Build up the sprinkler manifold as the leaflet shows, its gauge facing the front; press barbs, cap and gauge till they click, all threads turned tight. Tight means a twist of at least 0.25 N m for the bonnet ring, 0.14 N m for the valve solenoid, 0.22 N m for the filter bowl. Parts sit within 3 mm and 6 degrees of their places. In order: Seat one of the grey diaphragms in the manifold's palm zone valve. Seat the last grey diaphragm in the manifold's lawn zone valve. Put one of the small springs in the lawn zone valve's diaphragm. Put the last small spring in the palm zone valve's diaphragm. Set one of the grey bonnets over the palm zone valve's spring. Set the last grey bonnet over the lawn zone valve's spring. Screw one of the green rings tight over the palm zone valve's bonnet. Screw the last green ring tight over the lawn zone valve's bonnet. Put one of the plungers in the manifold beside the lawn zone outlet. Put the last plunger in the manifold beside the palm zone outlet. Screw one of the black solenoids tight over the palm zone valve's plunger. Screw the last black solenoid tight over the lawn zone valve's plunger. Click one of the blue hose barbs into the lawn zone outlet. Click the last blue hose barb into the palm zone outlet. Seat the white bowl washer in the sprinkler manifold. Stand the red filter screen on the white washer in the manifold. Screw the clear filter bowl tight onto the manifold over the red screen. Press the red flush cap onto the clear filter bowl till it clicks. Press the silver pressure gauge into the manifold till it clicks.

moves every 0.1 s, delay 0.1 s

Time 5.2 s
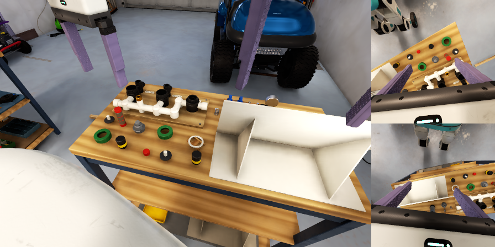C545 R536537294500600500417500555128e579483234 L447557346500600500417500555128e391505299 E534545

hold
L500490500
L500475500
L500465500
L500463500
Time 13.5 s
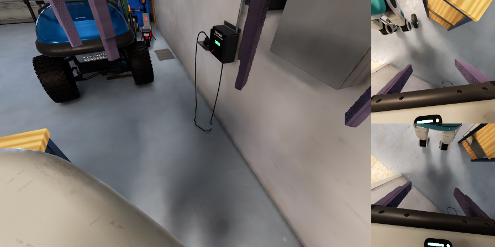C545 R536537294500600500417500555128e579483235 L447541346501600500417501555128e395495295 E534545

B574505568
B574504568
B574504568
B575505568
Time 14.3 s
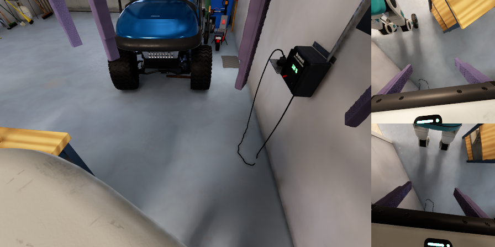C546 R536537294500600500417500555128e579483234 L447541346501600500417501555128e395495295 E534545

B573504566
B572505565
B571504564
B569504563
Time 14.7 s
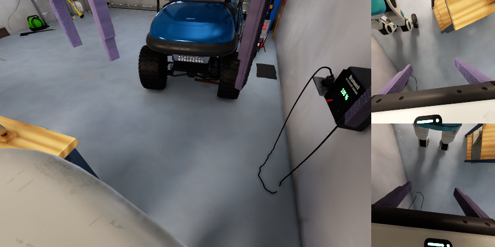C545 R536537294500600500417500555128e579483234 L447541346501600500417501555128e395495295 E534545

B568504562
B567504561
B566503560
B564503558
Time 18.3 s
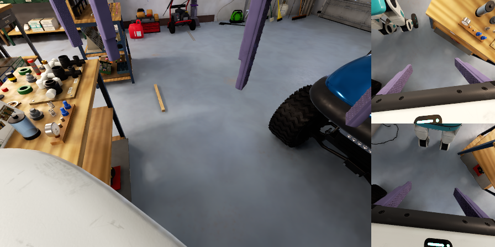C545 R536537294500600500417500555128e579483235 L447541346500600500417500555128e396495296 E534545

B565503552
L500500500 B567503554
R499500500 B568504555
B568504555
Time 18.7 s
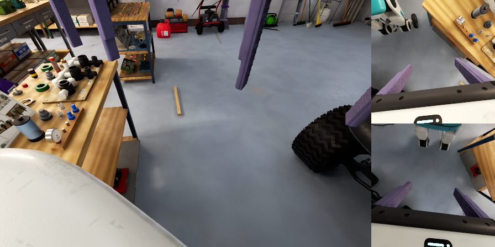C545 R536537294500600500417500555128e581483240 L447541346501600500417500555128e396495297 E534545

B567503554
B566503553
B563503550
B559503547
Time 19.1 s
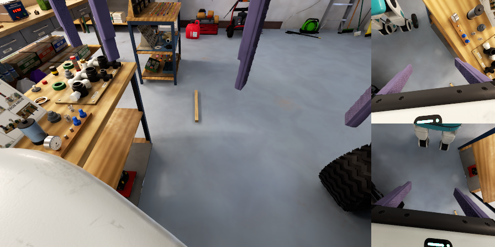C545 R536537294500600500417500555128e580483239 L447541346501600500417501555128e396495296 E534545

B553502543
B548502539
R500500499 B542501534
B534501528
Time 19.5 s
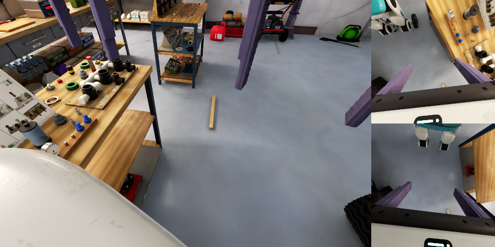C546 R536537294500600500417500555128e579483234 L447541346501600500417501555128e395495295 E534545

B527501522
L500499499 B519500515
R500499499 B511500508
hold
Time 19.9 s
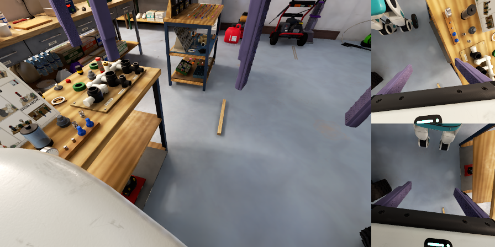C546 R536537294500600500417500555128e579483234 L447541346500600500417501555128e396495295 E534545

hold
hold
hold
hold
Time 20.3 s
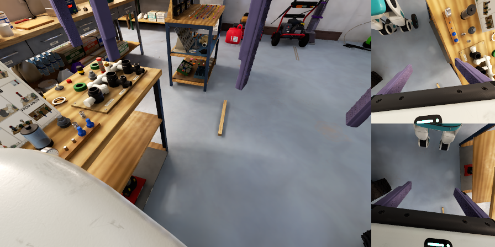C545 R536537294500600500417500555128e579483234 L447541346500600500417500555128e396495296 E534545

B501500501
B505500505
B513500511
B522500518
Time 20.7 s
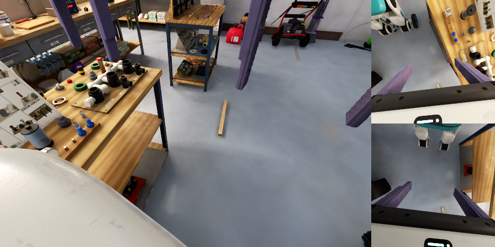C545 R536537294500600500417500555128e580483235 L447541346500600500417500555128e396495296 E534545

B529501524
L500501501 B535501530
B542501535
B548502540
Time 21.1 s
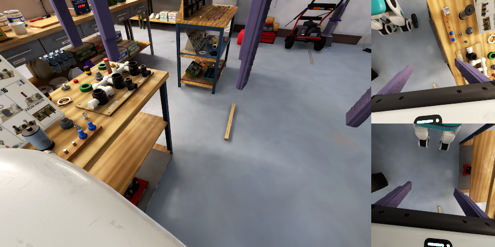C545 R536537294500600500417500555128e579483234 L447541346500600500417500555128e396495296 E534545

R500501502 B553502545
B557503549
L499500500 B561503552
B565503555
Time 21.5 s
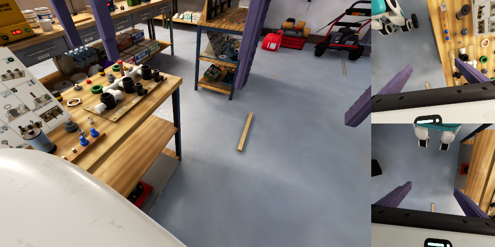C545 R536537295500600500417500555128e579483235 L447541346500600500417500555128e395495295 E534545

B567503557
B569504558
B570504559
B570504559
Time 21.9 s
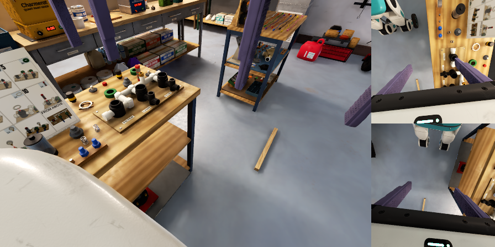C545 R536537295500600500417500555128e579483235 L447541346501600500417500555128e395495295 E534545

B568504559
B566504557
B564503555
L499500500 B561503552
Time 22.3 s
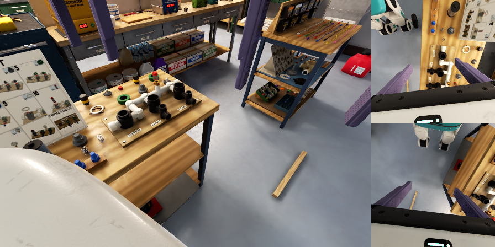C546 R536537295500600500417500555128e581483239 L447541346501600500417501555128e396495296 E534545

B557502548
B552502544
B546502539
B540501534
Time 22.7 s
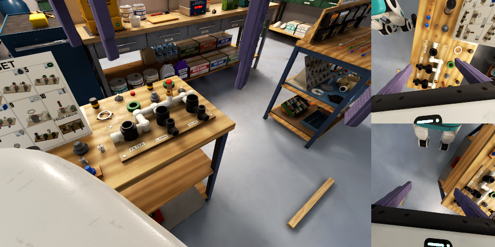C546 R536537294500600500417500555128e579483234 L447541346501600500417501555128e395495295 E534545

B534501529
B527501523
R500499499 B520500517
R500499498 L501500500 B512500510
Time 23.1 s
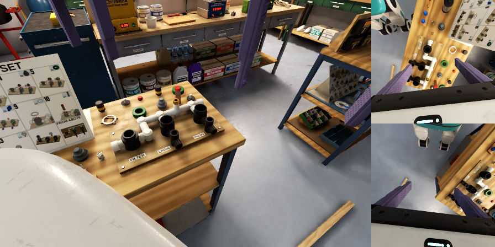C546 R536537294500600500417500555128e579483235 L447541346500600500417501555128e395495295 E534545

L501499499 B505500504
B500500504
B499500509
B500500516
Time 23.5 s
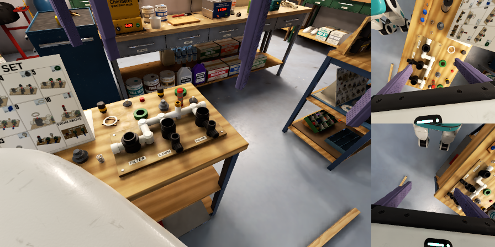C546 R536537294500600500417500555128e579483234 L447541346500600500417500555128e396495295 E534545

B501500522
R500501501 B501500528
B500500535
R499500500 B500500541
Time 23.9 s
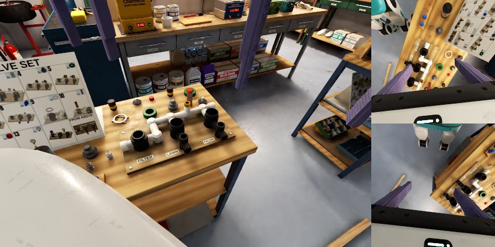C546 R536537294500600500417500555128e579483234 L447541346500600500417500555128e396495295 E534545

L499500500 B500500546
L499500500 B500500551
B500500556
B500500561
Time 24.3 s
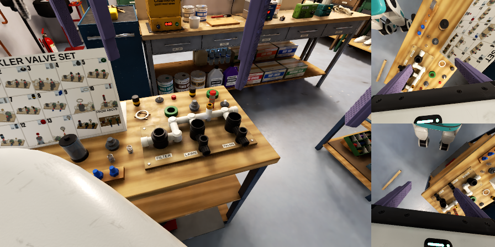C546 R536537294500600500417500555128e579483234 L447541346501600500417501555128e395495295 E534545

B500500565
B500500569
B500500572
R499500500 B500500575
